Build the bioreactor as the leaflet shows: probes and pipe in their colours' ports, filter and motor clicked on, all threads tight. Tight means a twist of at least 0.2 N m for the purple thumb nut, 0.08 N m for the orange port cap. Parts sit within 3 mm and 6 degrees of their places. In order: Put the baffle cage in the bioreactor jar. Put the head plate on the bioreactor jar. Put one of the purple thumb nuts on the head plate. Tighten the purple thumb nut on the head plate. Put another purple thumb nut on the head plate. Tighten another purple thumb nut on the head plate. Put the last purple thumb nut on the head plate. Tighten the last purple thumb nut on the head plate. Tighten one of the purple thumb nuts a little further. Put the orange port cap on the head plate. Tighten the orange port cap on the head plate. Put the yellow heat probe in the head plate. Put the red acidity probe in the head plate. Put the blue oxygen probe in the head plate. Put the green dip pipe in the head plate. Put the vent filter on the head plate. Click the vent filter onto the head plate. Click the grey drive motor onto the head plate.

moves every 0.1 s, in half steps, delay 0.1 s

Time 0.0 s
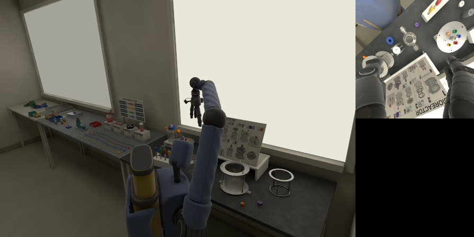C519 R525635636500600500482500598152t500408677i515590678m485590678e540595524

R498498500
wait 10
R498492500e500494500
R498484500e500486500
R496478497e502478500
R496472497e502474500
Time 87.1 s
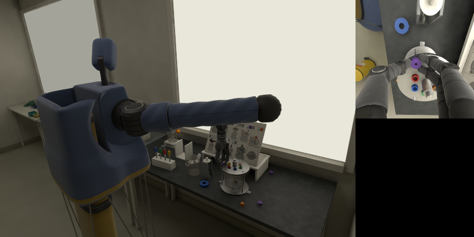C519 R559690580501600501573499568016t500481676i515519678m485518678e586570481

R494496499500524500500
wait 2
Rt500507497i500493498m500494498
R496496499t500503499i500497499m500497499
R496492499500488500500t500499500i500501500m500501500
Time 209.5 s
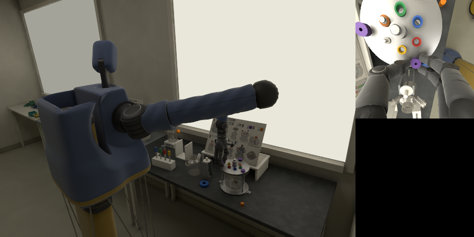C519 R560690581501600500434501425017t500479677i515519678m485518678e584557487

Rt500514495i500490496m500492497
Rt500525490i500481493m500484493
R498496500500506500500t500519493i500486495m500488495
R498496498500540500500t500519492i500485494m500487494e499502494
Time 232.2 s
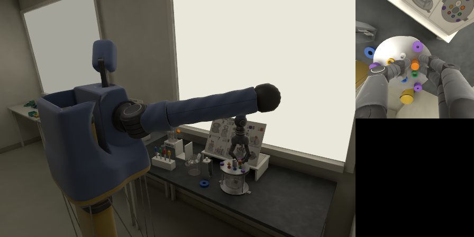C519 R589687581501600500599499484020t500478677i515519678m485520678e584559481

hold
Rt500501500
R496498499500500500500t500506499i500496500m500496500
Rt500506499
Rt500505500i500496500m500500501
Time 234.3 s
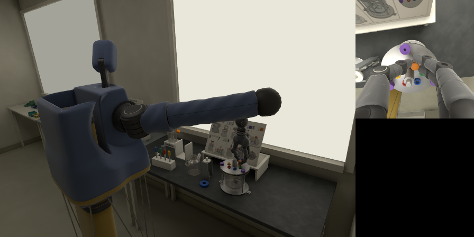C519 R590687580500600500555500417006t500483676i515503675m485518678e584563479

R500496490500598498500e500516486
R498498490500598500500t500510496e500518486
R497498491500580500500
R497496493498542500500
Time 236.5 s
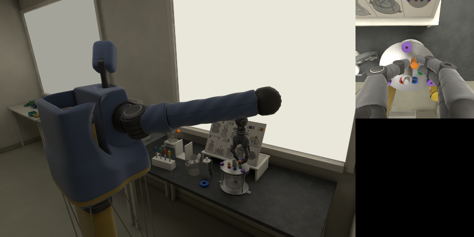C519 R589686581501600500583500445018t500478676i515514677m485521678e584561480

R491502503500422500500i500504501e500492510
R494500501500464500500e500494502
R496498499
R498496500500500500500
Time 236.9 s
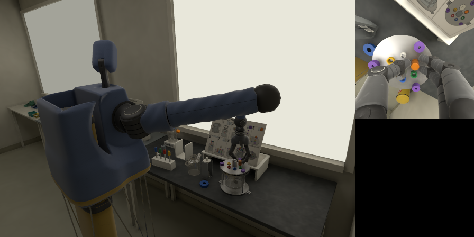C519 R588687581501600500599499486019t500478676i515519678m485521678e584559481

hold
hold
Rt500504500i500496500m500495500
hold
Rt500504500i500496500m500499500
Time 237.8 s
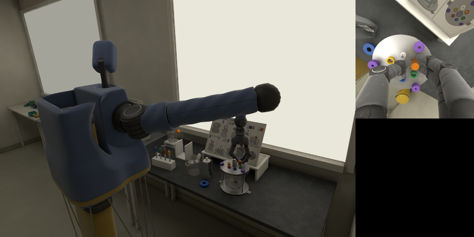C519 R588687581501600500599499486015t500480676i515514678m485520678e584559481

Ri500496500
Ri500496500
Ri500499500
Rt500504499i500499499m500497499
Rt500507498i500496498m500494499
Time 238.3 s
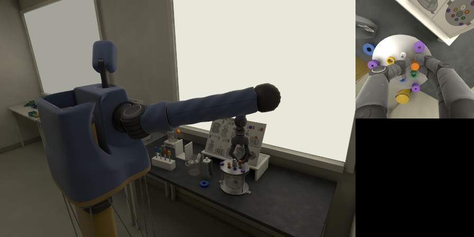C519 R588687581501600500599500486012t500480676i515509678m485520678e584559481

Rt500510497i500494498m500492498
Rt500508497i500495498m500493498
R498496500500522500500t500508497i500496499m500492498
R502496498500560500500
R503496496500586500500
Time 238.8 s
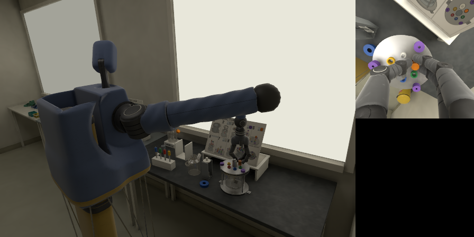C519 R588687581500600500598500480006t500483676i515504675m485519678e584559481

R503496494500596500500t500508497m500492497
R503496494500598498500i500499500e501516490
R501498492500596498500
R499498492500598500500
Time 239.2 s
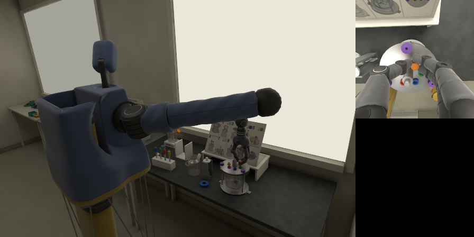C519 R590687580500600500564500423005t500483676i515502675m485518678e584563479

R500498490500598500500e500516488
R498498490500598500500e499512492
R495496491500582500500t500509497m500493498
R495496493500544500500
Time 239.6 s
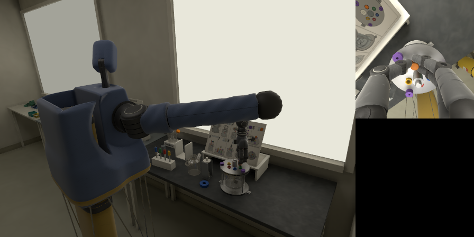C519 R590687579500600501488501401005t500482676i515502675m485518678e584566476

hold
R496498497498500500500
hold
R496496499500500500500
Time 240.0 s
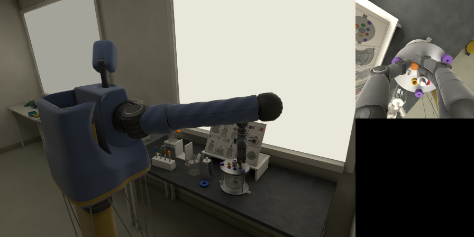C519 R590687579500600501475501403005t500482676i515502675m485517678e584567476

hold
hold
hold
Rt500507498m500495499
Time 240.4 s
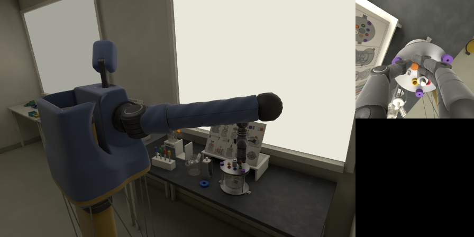C519 R590687579500600501475501403005t500482676i515502675m485518678e584567476

R496496497498494500500t500502500m500499500
R496494497498486500500t500499500i500501500m500501500
R496492499500472500500t500498500i500503500m500502500
R495492503500444500500t500497499i500504500m500504500
R495490505500418500500t500497499i500505500m500504500e500490512
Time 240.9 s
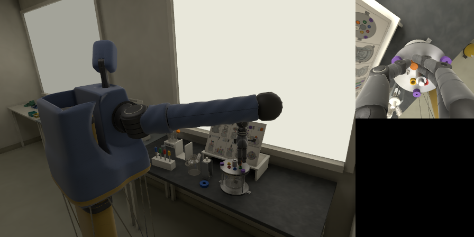C519 R591687578500600501485501401009t500479677i515503675m485519678e584566476

R493492507500404500500m500501499e500484514
R493494507500400500500i500503501m500499500e500486514
R493498507500400500500t500501500i500511502e500490510
R493500507500400500500i500512502e500492510
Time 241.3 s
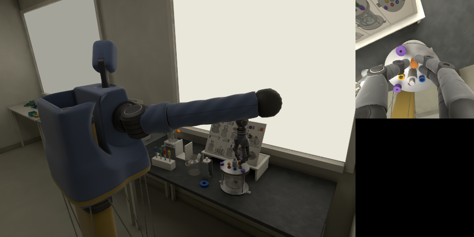C519 R590686580500600500549500413015t500477676i515507675m485521678e584563478

R491502505500400500500e500492510
R490504502500400500500i500506501e500494510
R491502503500420500500e499492504
R496500501500462500500
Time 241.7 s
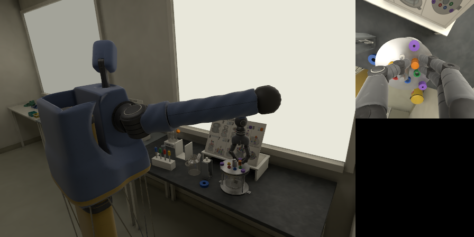C519 R588687581500600500597500477019t500478676i515519678m485520678e584560481

hold
hold
hold
Rt500504500i500496500m500495500
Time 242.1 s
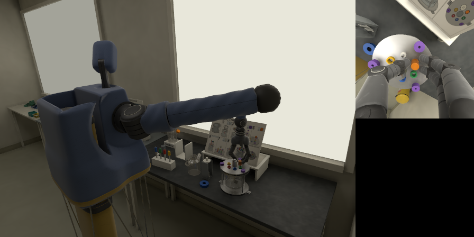C519 R588687581500600500599500487020t500478676i515520678m485520678e584560481

hold
Rt500505500i500496500m500499499
Rt500499500i500496500m500500499
Rt500499500i500496500
Ri500496500
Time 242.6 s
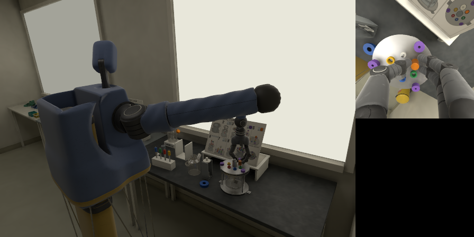C519 R588687581500600500599500486014t500481677i515516678m485520678e584560481

Ri500495500
hold
Ri500495500
Rt500502500i500499500
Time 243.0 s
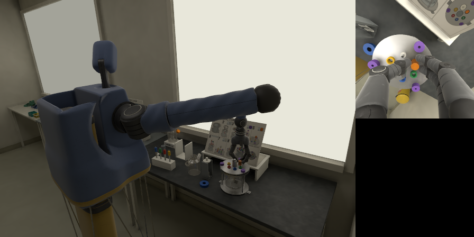C519 R589687581500600500599500486013t500480677i515510678m485520678e584560481

Rt500505499i500498499m500496499
hold
R498496500500522500500t500505498i500498499m500495499
R502496500500560498500
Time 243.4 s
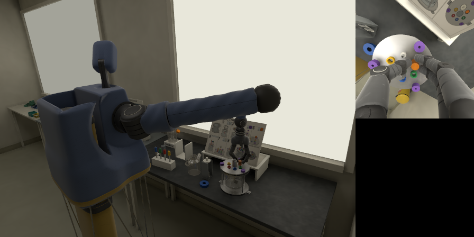C519 R588687581500600500598500480009t500482677i515508677m485520678e584560481

R504496499500588498500m500494498
R505498497500596500500t500505498i500498499m500494498e502514488
R503498494500596500500t500507498i500497499m500493498
R501496494500596500500t500508497
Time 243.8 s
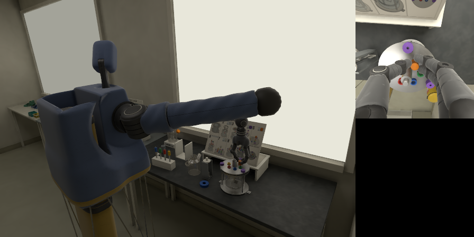C519 R590687581500600500570500429008t500481676i515506677m485518678e584562480

R501498492500596498500t500509497i500497499m500493498
R499498492500596498500t500510496m500492497e500514488
R497496491500596500500e500510490
R497498491500582500500e500512488
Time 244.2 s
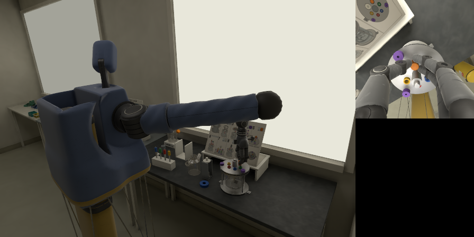C519 R590687579501600501505501400006t500482676i515503676m485518678e584566477

R497498493500546500500
hold
hold
R496496499500500500500
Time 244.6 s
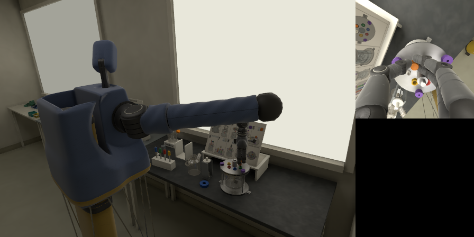C519 R591687579500600501476501403006t500482676i515503676m485518678e584567476

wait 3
Rt500509497
Rt500504499m500496499
R496496497498494500500t500499500m500501500
R496494497498486500500t500498500i500502500m500502500
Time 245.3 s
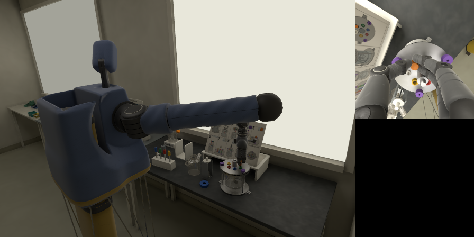C519 R590687579500600501475501403006t500482676i515503676m485518678e584567475

R496492499498472498500t500498499i500504500m500503500
R495490503500444498500t500497499i500505500m500504500
R497490508500418500500m500502500e500490510
R495494507500406500500m500499500e500486514
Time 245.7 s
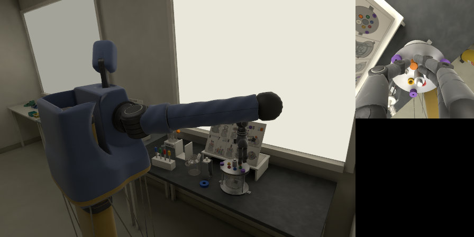C519 R590686579501600501506501400014t500478676i515507675m485521678e584565477

R495496507500400500500t500501500i500508501m500499500e500488514
R493498507500400500500i500511502e500492512
R491500505500400500500i500510502e500492512
R489502504500398500500i500507502e500492512
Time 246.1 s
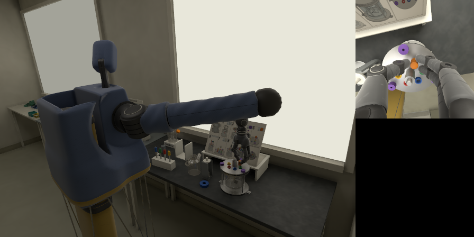C519 R590686580501600500564500424017t500478676i515513676m485521678e584563479

R490504502500400500500e500494512
R491502503500424500500e499492504
R496500501500462500500e500498502
R496498499500490500500
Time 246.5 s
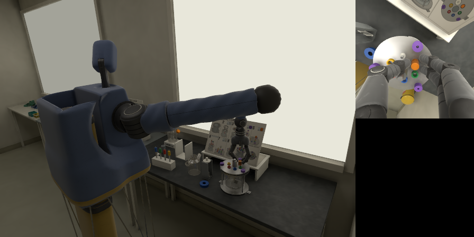C519 R589688581501600500598499482020t500478676i515520678m485521678e584560481

hold
hold
Rt500504501i500495500m500495500
hold
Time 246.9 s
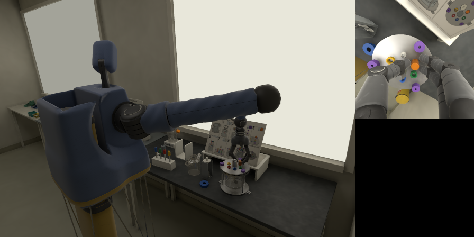C519 R588688581501600500599499487020t500478676i515520678m485521678e584560481

Rt500504500i500495500m500499500
Rt500501500i500494500
Ri500495500
Ri500494500
